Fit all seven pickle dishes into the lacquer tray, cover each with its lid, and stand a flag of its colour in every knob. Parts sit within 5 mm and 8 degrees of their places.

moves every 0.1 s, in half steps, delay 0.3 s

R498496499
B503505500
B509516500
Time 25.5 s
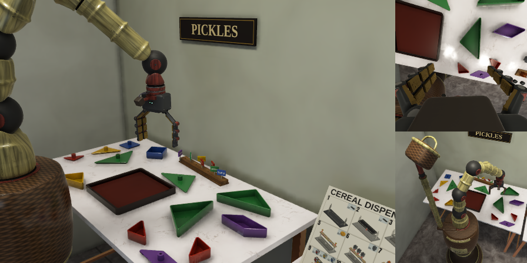C518 R465610564500600500583500444132e384477549

B516530500
R491496511 B520539500
B521539500
B517531500
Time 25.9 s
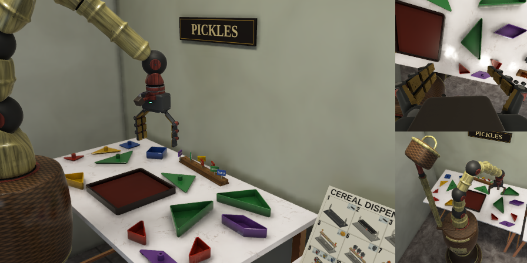C518 R462610569499600500583501444132e380477555

B509518500
hold
hold
hold
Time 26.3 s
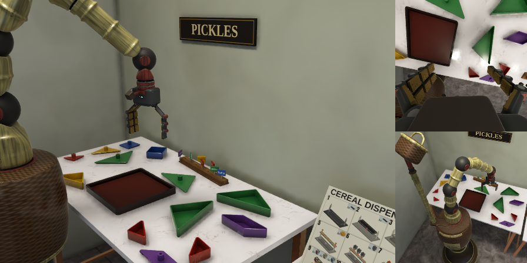C518 R453610585500600499583499444132e374477568

hold
hold
hold
hold
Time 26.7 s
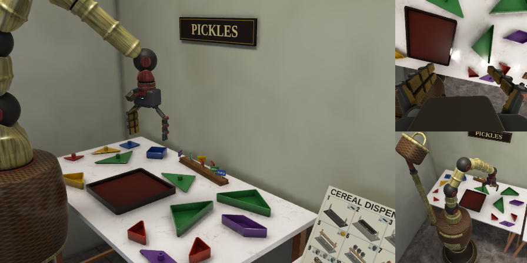C518 R455610582499600500583501444132e374477568

hold
hold
hold
R500498494500500500460
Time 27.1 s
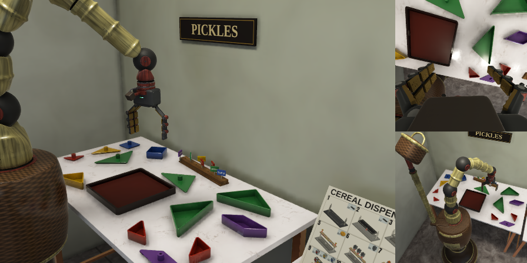C518 R454610583500600499583500444132e374477568

R506500484500498500460
R518508460500496500460
R532520435500494500500
R542536418499490498500
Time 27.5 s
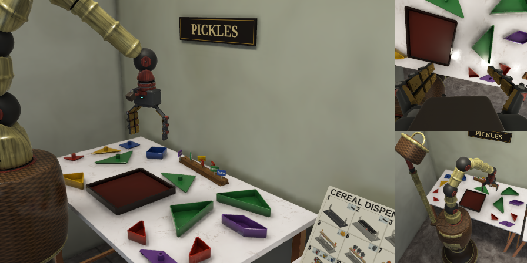C518 R455610582499600500583500445132e374477568

R547548413499488498460
R545558413499486498460
R543564414498486499460
R542566416497488497460
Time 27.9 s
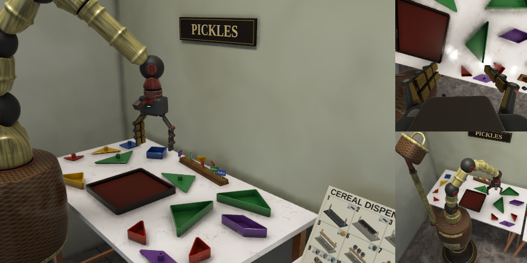C518 R463616568499600500586501450116e381480564

R542566416499488496460
R544566416499486496460
R544566416498486499460
R544566418498486499460
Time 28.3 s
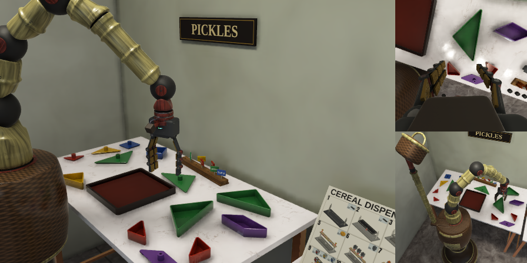C518 R472630551499600500591501458080e395489557

R544566418499486498463
R542568418499488496500
R540570419499488496500
R536570426498490499500
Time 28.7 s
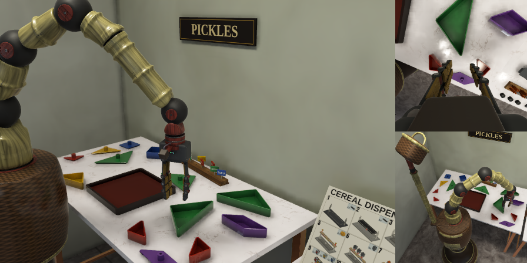C518 R482645533499600501595501467044e408500548

R535566437498492499500
R525556454497494497500
R515540471499496496500
R505522486
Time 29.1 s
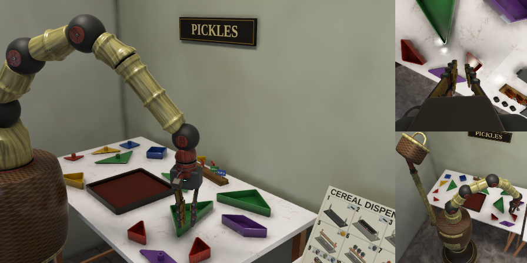C518 R491660517499600501597501475020e419515538

R500508494
R498502499
hold
hold
